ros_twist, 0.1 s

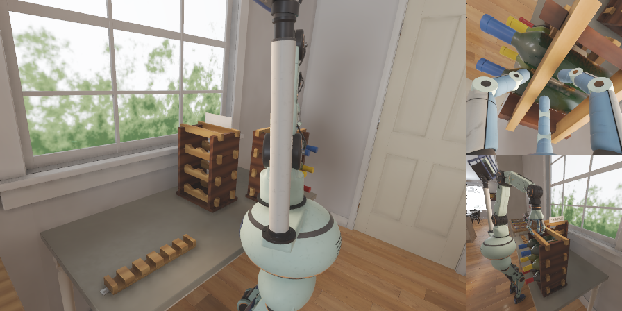R 83 -501 402, -4 -5 -100, 95 -30 -2, 47, tips 0 -32 147, 27 15 146, -27 16 147. Base. Camera -203 814 663, 39 -87 -30, -90 -43 7

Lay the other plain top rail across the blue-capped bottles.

twist: {linear: {x: -0.134, y: 0.030, z: 0.166}, angular: {x: 0.00, y: 0.00, z: 0.00}}
gripper: {position: 0.056}
thumb: {thumb_x: 0.000, thumb_y: -0.056, thumb_z: 0.000}
index: {index_x: 0.051, index_y: 0.028, index_z: -0.003}
middle: {middle_x: -0.053, middle_y: 0.027, middle_z: -0.001}
cmd_vel: {linear: {x: 0.000, y: 0.000}, angular: {z: 0.00}}
